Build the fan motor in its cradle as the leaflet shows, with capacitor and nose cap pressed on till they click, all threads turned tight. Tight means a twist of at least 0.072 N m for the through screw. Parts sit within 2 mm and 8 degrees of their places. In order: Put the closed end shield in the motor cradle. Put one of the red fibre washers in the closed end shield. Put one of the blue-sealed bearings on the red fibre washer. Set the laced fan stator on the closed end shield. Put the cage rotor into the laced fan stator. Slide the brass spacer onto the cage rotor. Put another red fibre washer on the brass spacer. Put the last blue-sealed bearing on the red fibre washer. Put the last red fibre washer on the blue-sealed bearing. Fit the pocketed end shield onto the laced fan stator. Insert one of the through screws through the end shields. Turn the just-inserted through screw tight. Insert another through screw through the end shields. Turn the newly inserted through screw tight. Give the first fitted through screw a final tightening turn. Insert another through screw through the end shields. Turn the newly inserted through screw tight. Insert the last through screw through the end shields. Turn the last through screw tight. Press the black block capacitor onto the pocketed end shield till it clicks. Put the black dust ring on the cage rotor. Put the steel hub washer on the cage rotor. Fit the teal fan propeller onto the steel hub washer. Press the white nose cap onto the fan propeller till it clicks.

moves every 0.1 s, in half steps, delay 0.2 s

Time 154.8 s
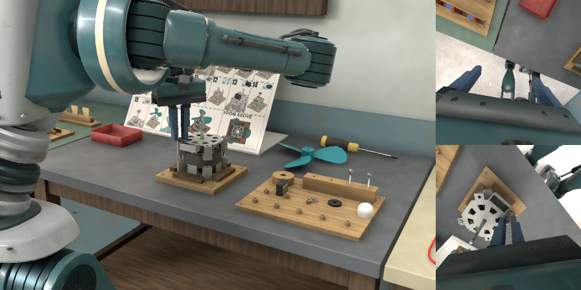C519 R473588512500600500415500448013e535537469 L390554536500600501593500464110e315510539

R500500500500402502487
R500500500500478500500
R500500500500562500500
R500500498500606500500
R500500498500616500500e500504498
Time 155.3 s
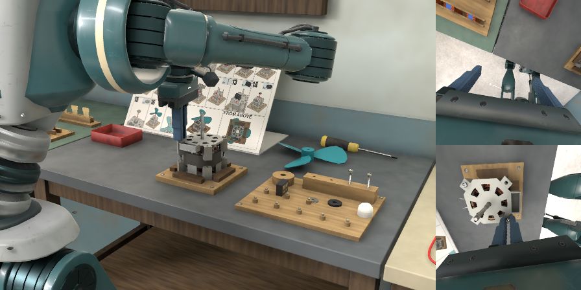C519 R474588513500600500459500409008e535535470 L390554536500600501593500464110e315510539

R500500498500616500500
R498500498500614500500
R498502498500614500500
R498502498500600500510
R498502498500524500506
